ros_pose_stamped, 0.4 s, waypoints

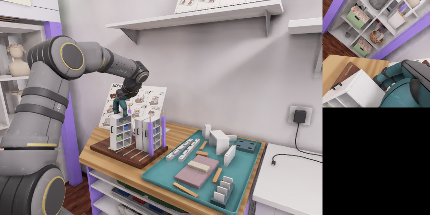R 508 221 197, 2 3 -100, 21 98 4, 31, tips 13 15 105, 20 60 106, 5 59 105. Base. Camera -45 -349 438, 80 54 -26, 55 -83 -2
pose: {position: {x: 0.5085, y: 0.2208, z: 0.1974}, orientation: {x: 0.104, y: 0.994, z: 0.018, w: 0.006}}
gripper: {position: 0.0311}
thumb: {thumb_x: 0.0126, thumb_y: 0.0154, thumb_z: 0.1050}
index: {index_x: 0.0203, index_y: 0.0597, index_z: 0.1057}
middle: {middle_x: 0.0053, middle_y: 0.0586, middle_z: 0.1047}
base: {forward: 0.0000, left: 0.0000, turn_left: 0.000}

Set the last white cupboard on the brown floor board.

pose: {position: {x: 0.5096, y: 0.2260, z: 0.1822}, orientation: {x: 0.036, y: 0.999, z: 0.017, w: 0.005}}
gripper: {position: 0.0286}
thumb: {thumb_x: 0.0127, thumb_y: 0.0174, thumb_z: 0.1049}
index: {index_x: 0.0202, index_y: 0.0583, index_z: 0.1055}
middle: {middle_x: 0.0053, middle_y: 0.0584, middle_z: 0.1046}
base: {forward: -0.0002, left: 0.0000, turn_left: 0.000}
